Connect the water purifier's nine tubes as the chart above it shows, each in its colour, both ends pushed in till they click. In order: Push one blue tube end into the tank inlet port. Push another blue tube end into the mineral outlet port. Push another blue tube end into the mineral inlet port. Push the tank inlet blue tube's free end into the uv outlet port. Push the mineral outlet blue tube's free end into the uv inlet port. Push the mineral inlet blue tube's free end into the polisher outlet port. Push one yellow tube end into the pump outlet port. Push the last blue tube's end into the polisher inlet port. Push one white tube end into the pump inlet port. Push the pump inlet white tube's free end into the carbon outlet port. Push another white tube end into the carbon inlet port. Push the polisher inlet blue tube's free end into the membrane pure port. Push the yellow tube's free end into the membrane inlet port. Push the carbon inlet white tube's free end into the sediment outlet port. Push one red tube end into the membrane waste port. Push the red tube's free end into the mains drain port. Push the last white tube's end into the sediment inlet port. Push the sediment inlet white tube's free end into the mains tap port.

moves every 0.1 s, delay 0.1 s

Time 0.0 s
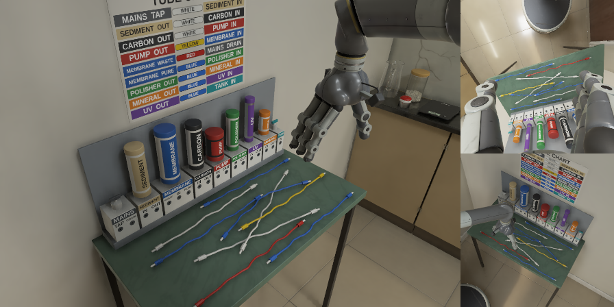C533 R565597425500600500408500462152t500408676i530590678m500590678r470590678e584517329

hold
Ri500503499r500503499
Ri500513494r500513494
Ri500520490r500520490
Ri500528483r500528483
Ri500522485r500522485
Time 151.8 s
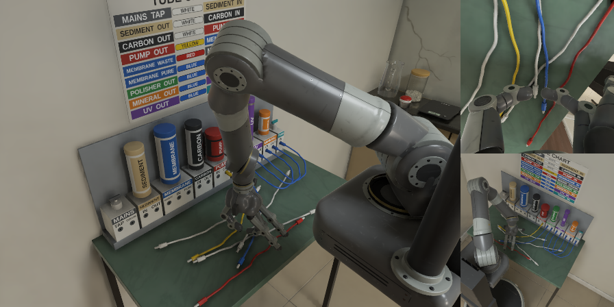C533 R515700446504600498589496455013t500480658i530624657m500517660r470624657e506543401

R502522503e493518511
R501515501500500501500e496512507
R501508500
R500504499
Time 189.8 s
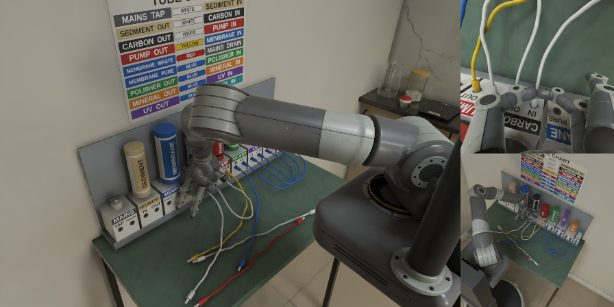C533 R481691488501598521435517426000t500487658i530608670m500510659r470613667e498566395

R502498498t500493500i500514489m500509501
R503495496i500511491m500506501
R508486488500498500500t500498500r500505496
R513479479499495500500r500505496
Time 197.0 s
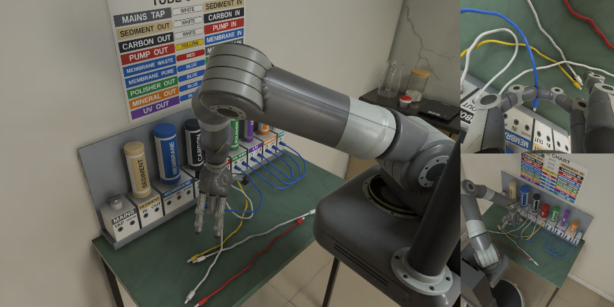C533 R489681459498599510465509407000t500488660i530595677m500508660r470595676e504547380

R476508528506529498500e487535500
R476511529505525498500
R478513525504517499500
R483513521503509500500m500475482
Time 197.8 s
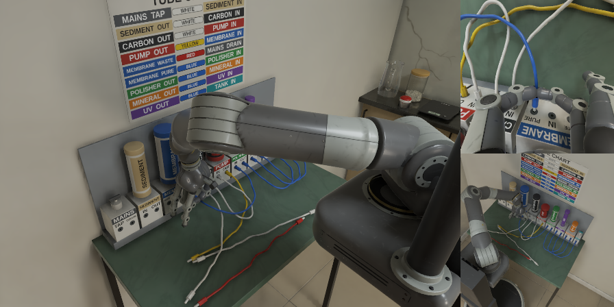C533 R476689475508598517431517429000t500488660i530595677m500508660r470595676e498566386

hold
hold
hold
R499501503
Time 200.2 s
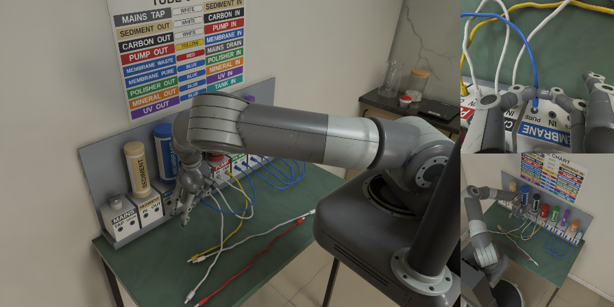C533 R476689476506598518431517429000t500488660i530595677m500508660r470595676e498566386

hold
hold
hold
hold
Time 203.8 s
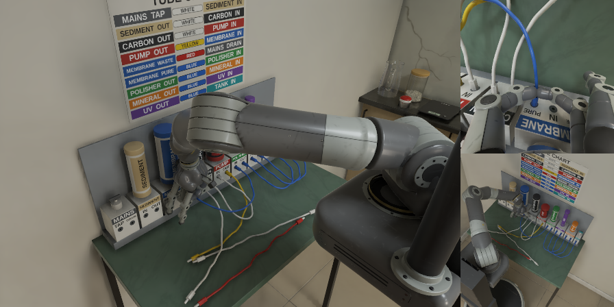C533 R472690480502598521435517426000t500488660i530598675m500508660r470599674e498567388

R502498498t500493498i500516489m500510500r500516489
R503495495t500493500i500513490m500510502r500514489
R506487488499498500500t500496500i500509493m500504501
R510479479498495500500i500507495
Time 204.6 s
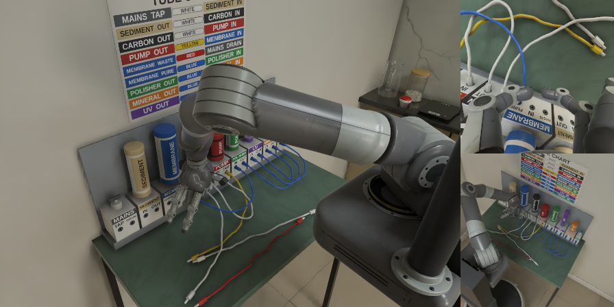C533 R477681463495599514457511410013t500481657i530625657m500517660r470625657e502552380

R501503469491470499500
R501504469491471498500
R501505469492471497500
R501506470492470496500
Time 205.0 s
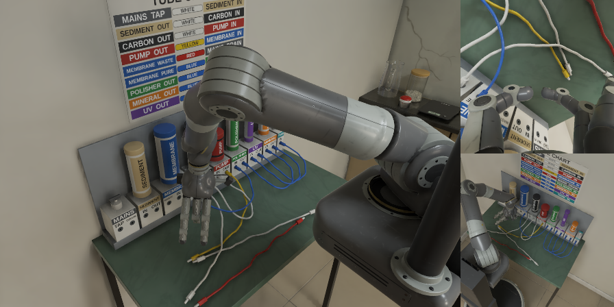C533 R478682449494600498502499400013t500481657i530625657m500517660r470625657e505546381

R500507469492470495500
R501507471493472495500
R501506475495477496500
R501505482496483496500
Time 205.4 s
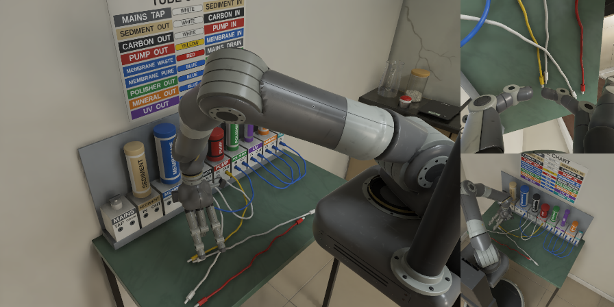C533 R478685436505599488544487411013t500481657i530625657m500517660r470625657e505547380

R500503487497488497500
R500502493499493499500
R500501497499497500500
hold
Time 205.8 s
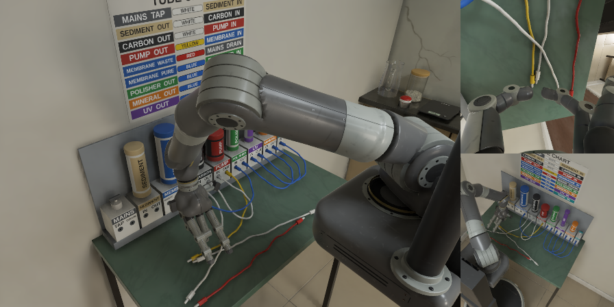C533 R478686430510598486558483420013t500481657i530625657m500517660r470625657e504549379

R500500500500500500500
hold
R500499500
hold
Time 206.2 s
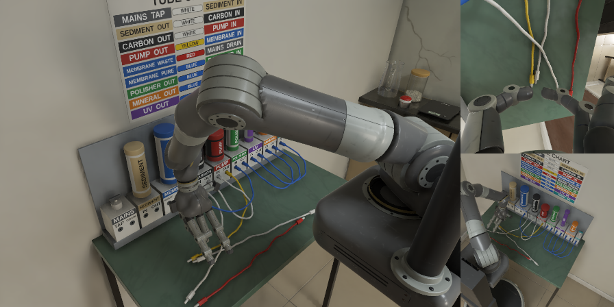C533 R478686430510598486558482420013t500481657i530625657m500517660r470625657e504549378

hold
hold
R496508497502500501500t500496501m500504500e498507492
R492517494504500502500e496514487
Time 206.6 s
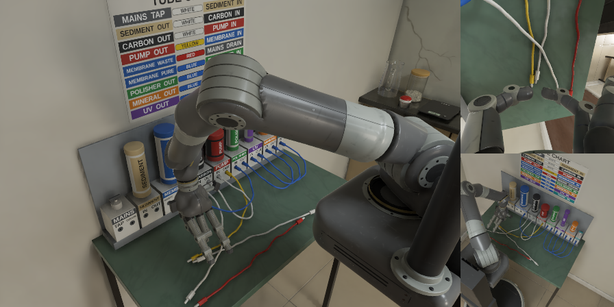C533 R478688430509599487558484420014t500480657i530625657m500518660r470625657e504550377

R490524491505501503500t500497500
R489526491506501505500
R491528492506500505500
R493528494505500503500
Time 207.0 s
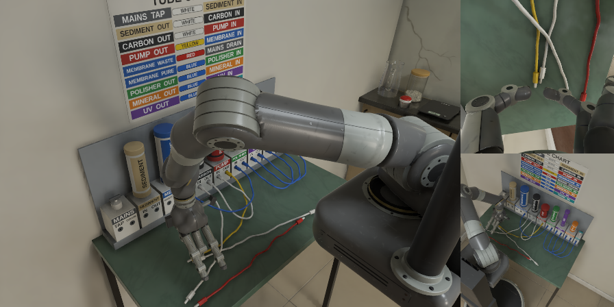C533 R473697427505600494558492419020t500477658i530625657m500521660r470625657e502555373

R496522496
R499515498501500501500
R500508500
R500504501500501501500
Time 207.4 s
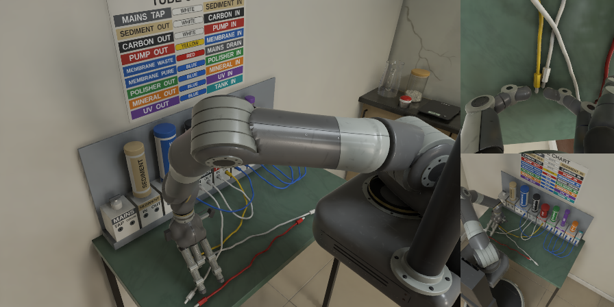C533 R472706426503600497558496419020t500477658i530625657m500521660r470625657e501563371

R498502504500502501500
R497501507500504500500
R495500510500506500500
R494500512500508500500
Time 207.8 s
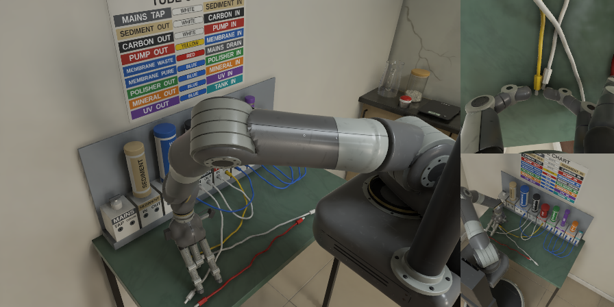C533 R471707428502600497554496416021t500477658i530625657m500521660r470625657e500563372

R494500513500509500500
R494500513500508500500
R494499513500508500500
R495500513500508500500
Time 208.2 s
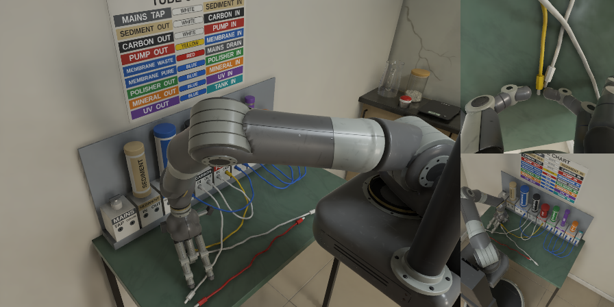C533 R468707433502600497543496410021t500477658i530625657m500521660r470625657e499565376

R495500510500506500500
R497499506500504500500
R504497500500502501500
R511496496m500499500
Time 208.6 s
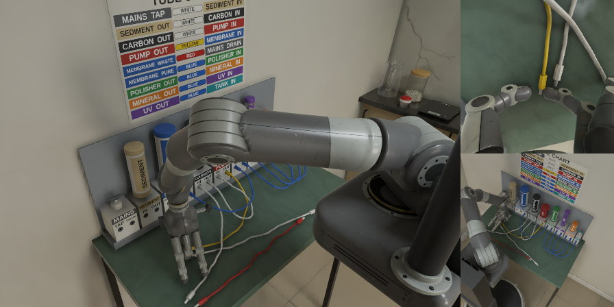C533 R466707437502600497535496406021t500477658i530625657m500521660r470625657e498567379

R517496499498500500500
R520498504497500498500
R521500507e500497507
R519500506499500500500e500498505
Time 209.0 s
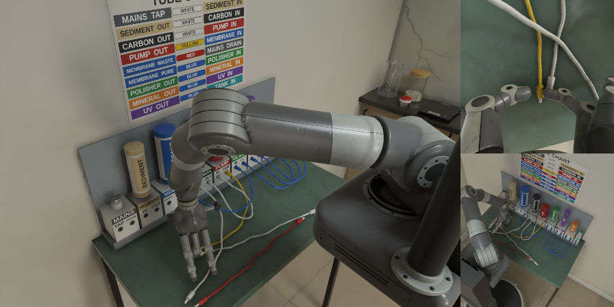C533 R474706437503600494535494406020t500477657i530625657m500520660r470625657e499563381

R512499504
hold
hold
hold
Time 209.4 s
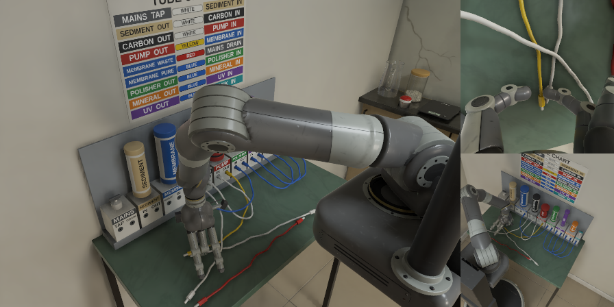C533 R478705439502600494535493406020t500477657i530625657m500520660r470625657e499562382

hold
R496499495501497500500
R490498489501493500500m500501500
R485497485502492501500
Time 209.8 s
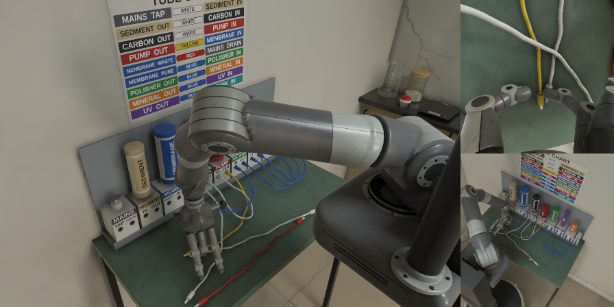C533 R477705437502600494538494408020t500477657i530625657m500520660r470625657e499562381

R482498485502492501500
R482501487
R483504490
R489507494
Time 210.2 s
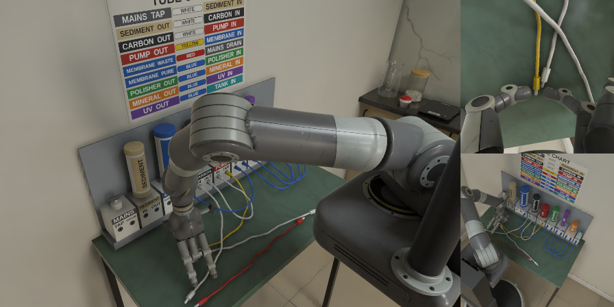C533 R468705431502600497546496411021t500477657i530625657m500521660r470625657e500564375

R496508498
R500506500
R500503501
R500502503500501500500
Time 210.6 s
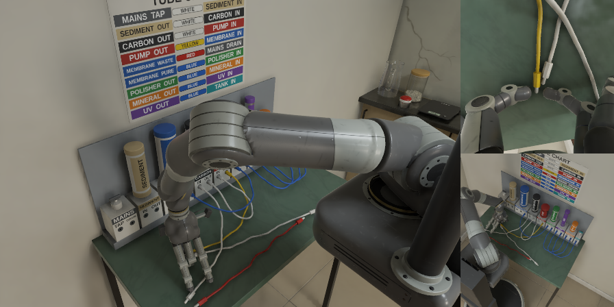C533 R467708430502600496546496411021t500477657i530625657m500521660r470625657e499566375

R499501506500503500500
R497500510500505500500
R496500512500506500500
R496500513500506500500
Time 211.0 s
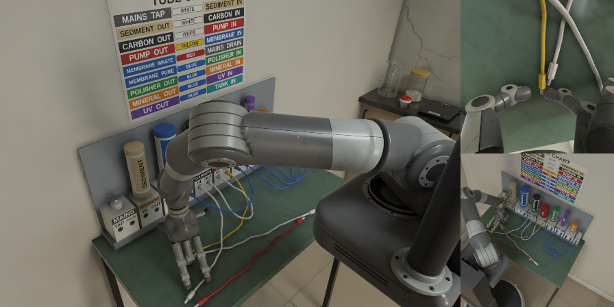C533 R466708433502600496541496409020t500477657i530625657m500521660r470625657e499567377

R496500513500507500500
R496500513500507500500
R495500512500506501500
R496500510501505501500
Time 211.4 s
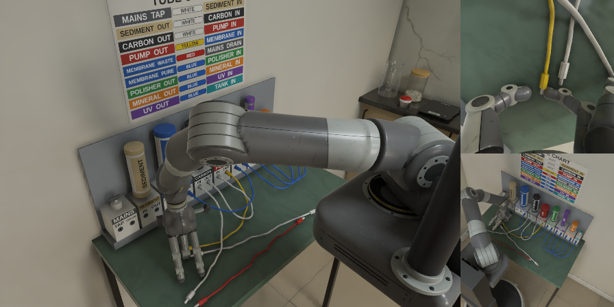C533 R464708440502600496530496405020t500477657i530625657m500521660r470625657e498569382

R498499507501504500500
R503495502
R509492498499501500500m500499499
R517493499498500500500m500499500
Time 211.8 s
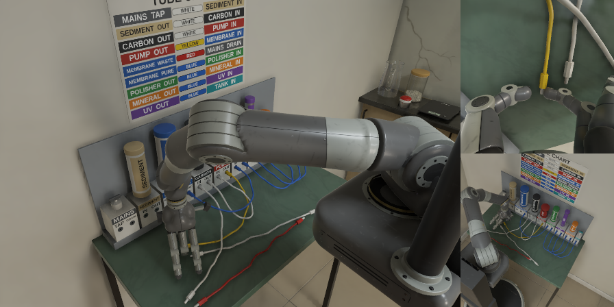C533 R465706441501600496527496404020t500477657i530625657m500521660r470625657e498567382

R523496503497500499500
R525499506
R522500506e501495503
R514500503e500499501
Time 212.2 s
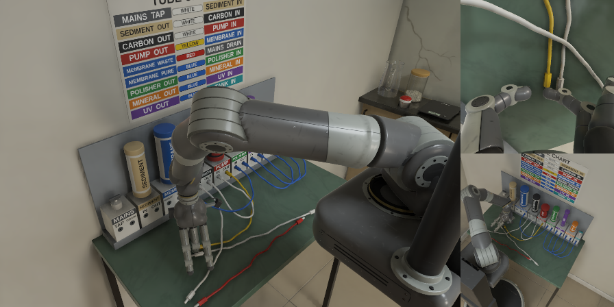C533 R474706443502600494526493404020t500477657i530625657m500520660r470625657e498564385

R505500501e500500501
Re500501501
hold
hold
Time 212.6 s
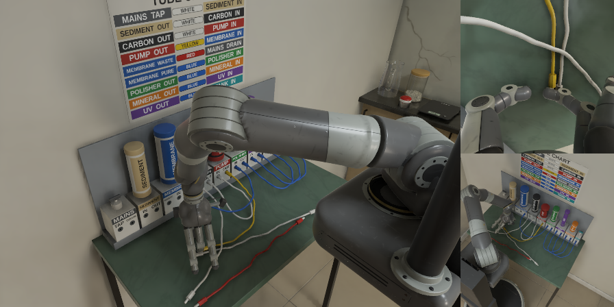C533 R476706443502600494526493404020t500477657i530625657m500520660r470625657e499564385

hold
hold
R502495499500499500500
R504490497500498500500
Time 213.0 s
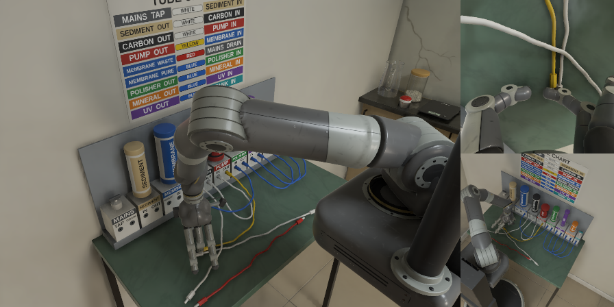C533 R477705443502600494527493404020t500477657i530625657m500520660r470625657e499563385

R509491494501496501500
R515497491502495501500
R516502489502494500500
R513505490501495500500
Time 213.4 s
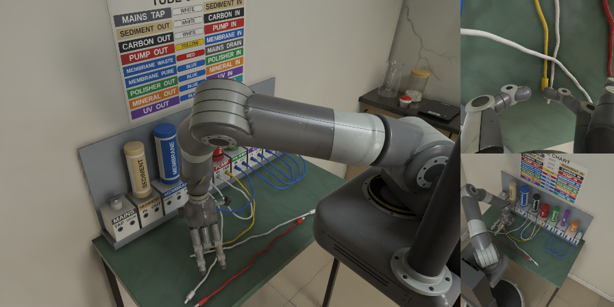C533 R481703440502600496533495406020t500477657i530625657m500520660r470625657e500559382

R508507494500497500500
R503507498
R501505500
R500503500
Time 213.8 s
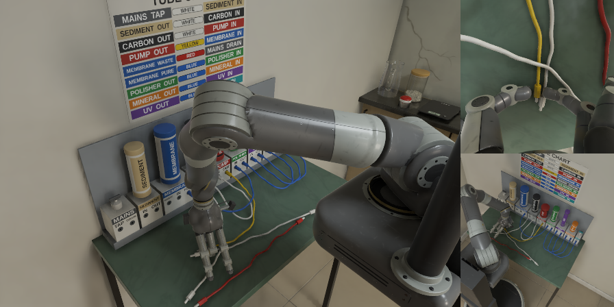C533 R484706438502600496537496407020t500477657i530625657m500520660r470625657e500560380

R499502503500501500500
R498501506500503500500
R498500510500506500500
R498499512501507500500
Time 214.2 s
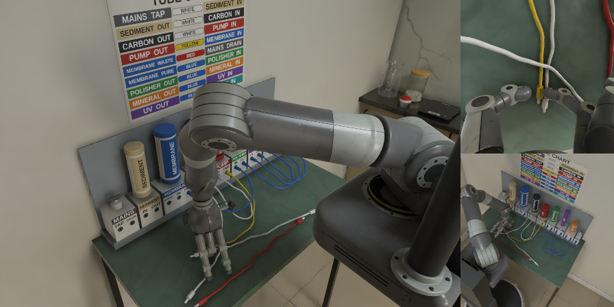C533 R483706439502600496534496406020t500477657i530625657m500520660r470625657e500561381

R497500513501507500500
R496500513500507501500
R497500511500506501500e498505506
R499500507500504500500
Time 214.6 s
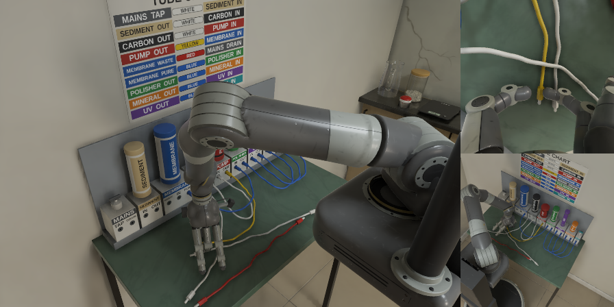C533 R482706446501600496522496403020t500477657i530625657m500520660r470625657e499563385

R502499500500502500500
R507498496500501500500
R513497497498500500500
R516498500496500499500
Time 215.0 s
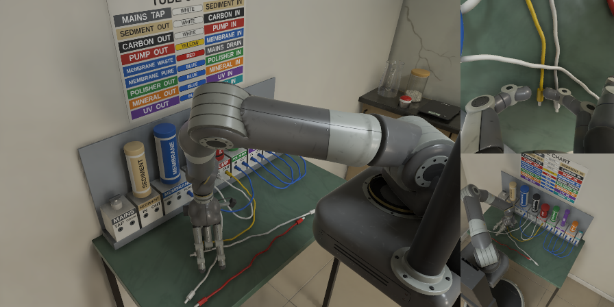C533 R485706445501600495520495402020t500477657i530625657m500520660r470625657e499561386

R511499501
hold
hold
hold
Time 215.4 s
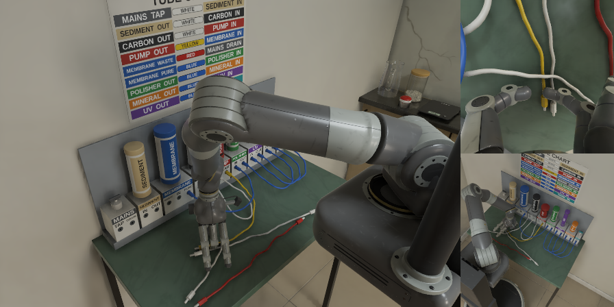C533 R488705445502600493520493402020t500477657i530625657m500520660r470625657e499561388

hold
hold
R498495497500499500500
R494491493500498500500
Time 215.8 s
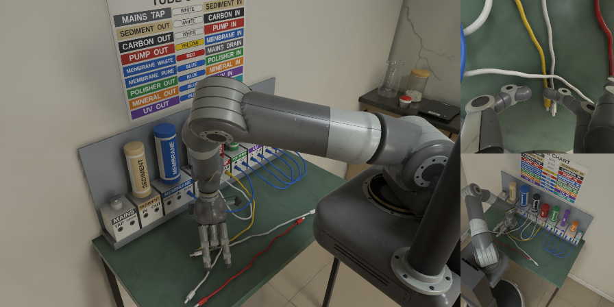C533 R488705445502600493520493402020t500477657i530625657m500520660r470625657e499561388

R489494487500497500500
R485499482500495500500
R483500480500494500500
R483501481500494500500
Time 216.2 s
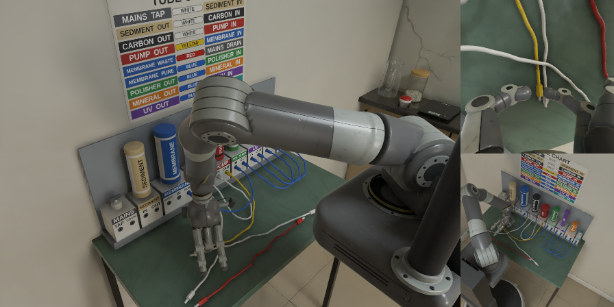C533 R482703439502600493526493404020t500477657i530625657m500520660r470625657e500559383

R484503482500495500500
R486506484500496500500
R491507490
R497508497
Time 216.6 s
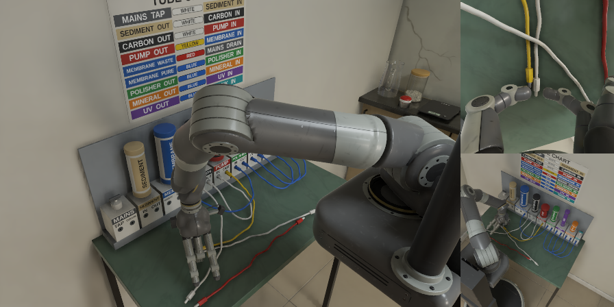C533 R475705431503600493533493406020t500477657i530625657m500520660r470625657e500561377

R500507500
R501505500500499501500
R502503497500498501500t500499501
R504502494500496500500t500499502
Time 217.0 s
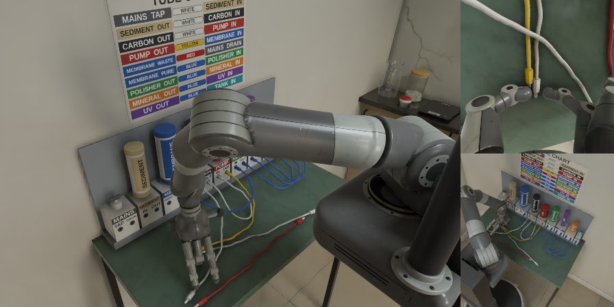C533 R475707431502600494534493406019t500478656i530625657m500520660r470625657e500562377

R506502491500494500500
R508502488499492500500t500498503
R509502486499491500500e502500490
R509502487500491500500t500498503
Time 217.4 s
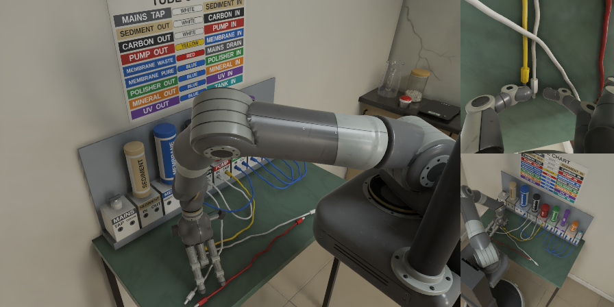C533 R478707427503600494543493410020t500477658i530625657m500520660r470625657e500561375

R508500488500491500500t500500501
R507499488500491500500t500501500
R507500490500493499500t500501499
R504499493500495500500
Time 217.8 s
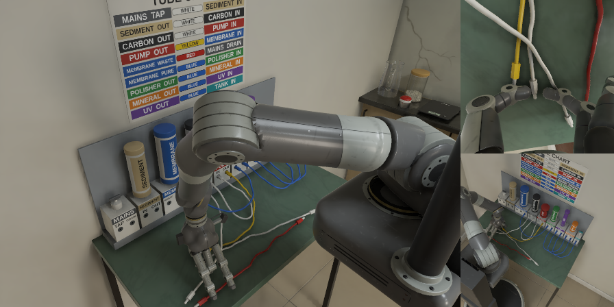C533 R481708421504600494555493417020t500477659i530625657m500520660r470625657e501560370

R501493500
R500488506500500500500
R502489515500505499500
R505493522499510499500
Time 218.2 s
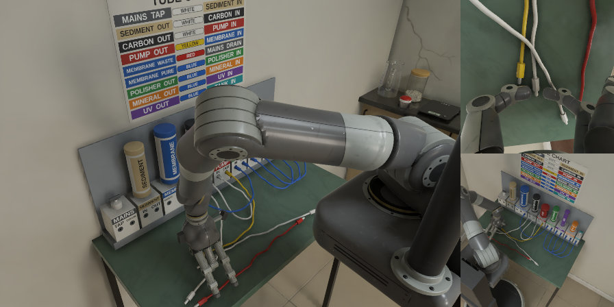C533 R482704423504600495555493417020t500477658i530625657m500520660r470625657e502557370

R507496526499513500500
R508498527500514500500
R508499527500514500500
R507500525500513500500
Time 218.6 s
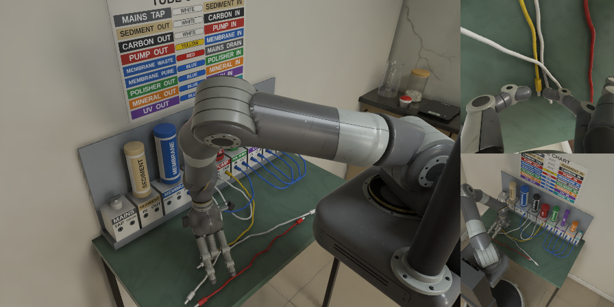C533 R485703433503600493539493408020t500477658i530625657m500520660r470625657e501557377

R505504518500509500500
R503507509500505500500
R502505503
hold
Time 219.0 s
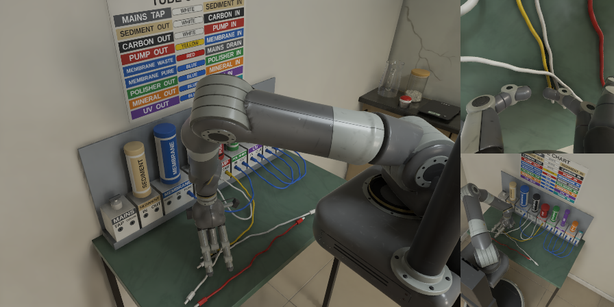C533 R487705440502600493528492404020t500477658i530625657m500520660r470625657e500559384

hold
hold
hold
R500497496501496500500
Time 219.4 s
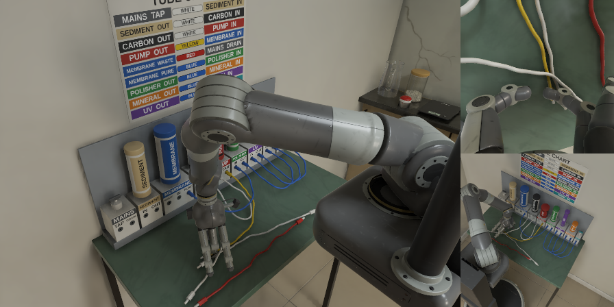C533 R487705440502600493528493404020t500477658i530625657m500520660r470625657e500559384

R500494492501492500500t500501499m500499499
R500496487500489500500m500499500
R500500485500486500500e502499486
R499504485500486500500e501503485
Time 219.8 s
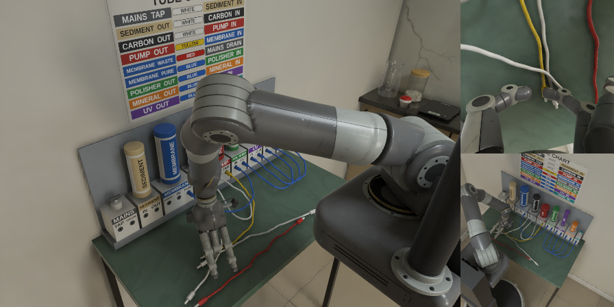C533 R487703435503600494544493410018t500478658i530625657m500520660r470625657e501557379

R499506487500488500500
R500508492500493500500
R500508498
R500506500
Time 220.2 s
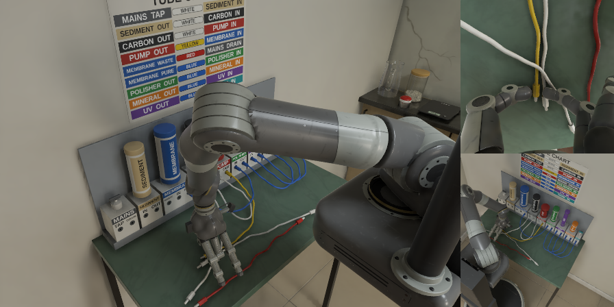C533 R487706432504600495554493416018t500478658i530625657m500519660r470625657e500560377

R500504500t500504500m500496500
R500502499m500495500
Rt500504500
R499501499t500504500m500496500
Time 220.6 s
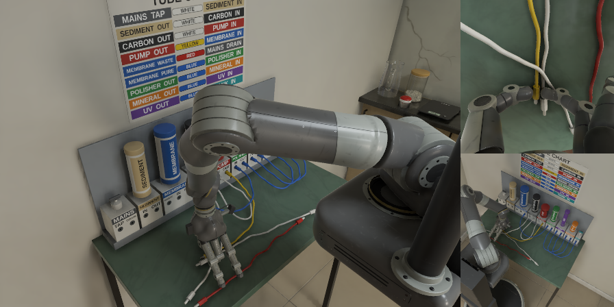C533 R487707431504600494554493416012t500481658i530625657m500516659r470625657e500560377

Rm500496501
R499500499t500504500m500496501
R499499500t500502499m500497499r500499501
R499497500t500503498i500498502m500495498r500496503
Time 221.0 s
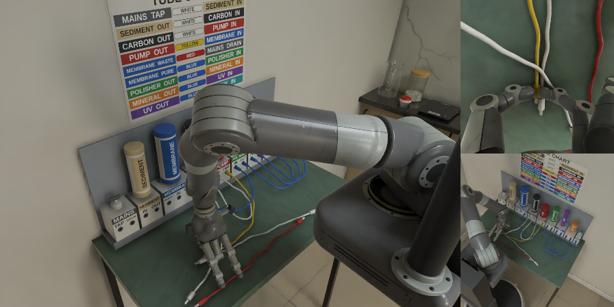C533 R486707431504600495554493416006t500483658i530625657m500513660r470625657e500560377

R499495499t500503498i500497503r500495505
R499493499t500504498i500496503m500494497r500494505
R499493499i500496503m500493497r500494505
R499495499500499500500t500505497i500497503m500492496r500496503
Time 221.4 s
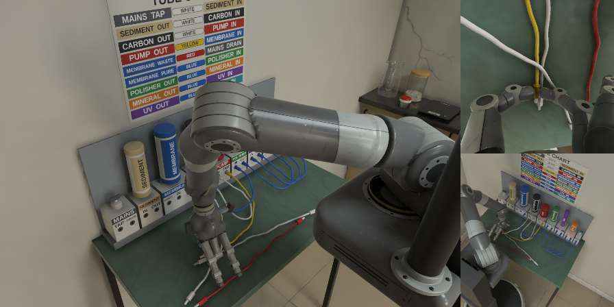C533 R486705431504600495554493416005t500484658i530621660m500512660r470619662e501558376

Ri500494505r500496503
Rt500506497i500494505m500491495r500496503
Ri500497503m500490495r500496503
R500500501t500507496i500499501m500489494r500496502
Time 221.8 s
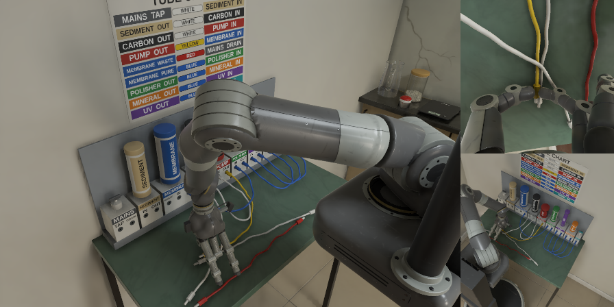C533 R486704430504600495554493416005t500484658i530615665m500512660r470614666e501557376

R496499503500501500500t500508496i500501499m500488494r500497502
R490498506500503500500
R484498510500504500500t500509495m500487493r500498501
R479498512500504500500
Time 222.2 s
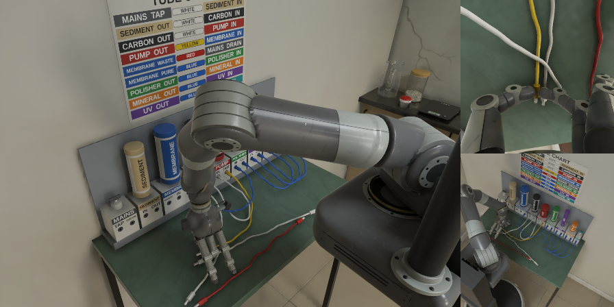C533 R482703432503600494552493415005t500484659i530613667m500512660r470611667e501558376

R475498510500505500500t500510494i500502498m500485491r500497502
R473500506500505500500
R472503502500505500500t500511493i500502498m500484490r500498502
R473506499500505500500
